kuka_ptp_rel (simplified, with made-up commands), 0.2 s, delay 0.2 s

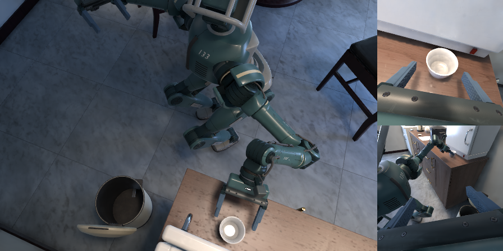R joints 89 36 -38 88 -43 91 -46, 386 -92 1061, -28 87 -40, 89 39 23, 110. L joints 126 120 -81 129 59 -94 -140, 271 604 905, 56 59 -58, 73 -69 0, 100. Torso joints 122. Camera 425 610 1707, -17 -37 -91, -92 40 0

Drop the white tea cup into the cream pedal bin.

L: PTP_REL {A1 -0.80, A2 -0.23, A3 -2.29, A4 -2.11, A5 -1.12, A6 3.42, A7 -0.23}
L: GRIP(49.9)
